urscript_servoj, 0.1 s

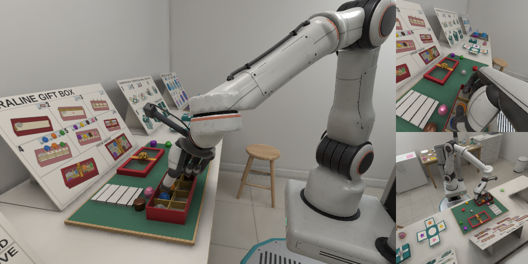R joints -48 9 111 -68 84 129, 522 259 44, 39 13 -91, 24 -97 -4, 22, tips 24 37 154, 24 97 156, 9 62 104, -14 57 93, -31 55 84. Torso joints 323. Base. Camera 280 673 358, 34 -88 -33, -93 -37 3
servoj([-0.8421, 0.1631, 1.9457, -1.1925, 1.4583, 2.2477])
rq_move(215)
set_thumb([0.024, 0.037, 0.154])
set_index([0.024, 0.097, 0.156])
set_middle([0.009, 0.062, 0.104])
set_ring([-0.014, 0.057, 0.093])
set_little([-0.031, 0.055, 0.084])
set_torso([0.323])
set_base([0.000, 0.000, 0.0000])

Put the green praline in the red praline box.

servoj([-0.7536, 0.1315, 1.9425, -1.1794, 1.4393, 2.1478])
rq_move(211)
set_thumb([0.024, 0.035, 0.154])
set_middle([0.009, 0.062, 0.105])
set_little([-0.030, 0.055, 0.084])
set_base([0.000, 0.000, 0.0001])
